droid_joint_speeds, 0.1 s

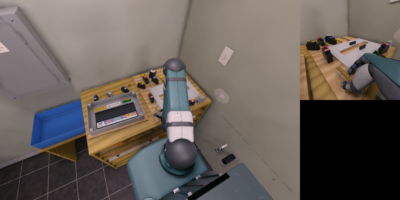R joints 24 66 141 -78 54, 419 -124 30, 57 27 -77, 43 -90 0, 17, tips 15 24 124, 15 70 125, 6 43 74. Torso joints 748. Base. Head -24 54. Camera 7 143 870, 54 -24 -81, -41 -91 0

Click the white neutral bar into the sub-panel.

[0.00, 0.00, 0.00, 0.00, 0.00, 0.88, 0.000, 0.010, 0.000, 0.001, -0.010, 0.000, 0.000, 0.000, 0.000, 0.000, 0.000, 0.000, 0.00, 0.00, 0.00]
